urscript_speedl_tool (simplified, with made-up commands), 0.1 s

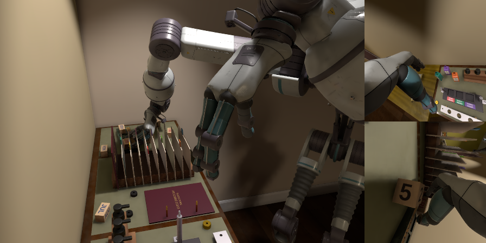R -244 609 1096, -82 49 -30, 34 0 -94, 47, tips 21 11 153, 21 103 154, 8 54 92. L 76 218 382, 0 100 0, 63 0 78, 119, tips 21 14 152, 30 -130 154, 6 -130 154. Base. Camera 650, 0 42 91, 100 0 0

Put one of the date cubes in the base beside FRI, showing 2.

right: speedl(in_tool([-0.056, -0.023, -0.072, 0.22, 0.16, 0.15]), a=5)
right: rq_move(154)
right: set_thumb([0.000, 0.000, 0.000])
right: set_index([0.000, 0.000, 0.000])
right: set_middle([0.000, 0.000, 0.000])
left: speedl(in_tool([0.000, 0.000, 0.000, 0.00, 0.00, 0.00]), a=5)
left: rq_move(0)
left: set_thumb([0.000, 0.000, 0.000])
left: set_index([0.000, 0.000, 0.000])
left: set_middle([0.000, 0.000, 0.000])
set_base([0.000, 0.000, 0.00])
